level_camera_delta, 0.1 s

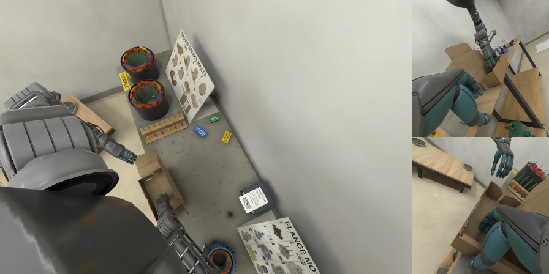R -191 909 -19, 6 99 -12, -51 13 85, 67, tips 15 3 124, 21 86 125, 4 85 125, -12 82 121. L -395 880 216, 42 88 -22, -77 47 42, 42, tips 15 -18 124, 21 -75 125, 4 -76 125, -13 -76 122. Base. Head 55 69. Camera 931, 0 93 36, 100 0 0

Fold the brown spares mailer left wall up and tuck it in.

R504512496496500497497t500503501i500501500m500500501r500500500 L501521501500500500505t500503500i500497500m500498500r500497500
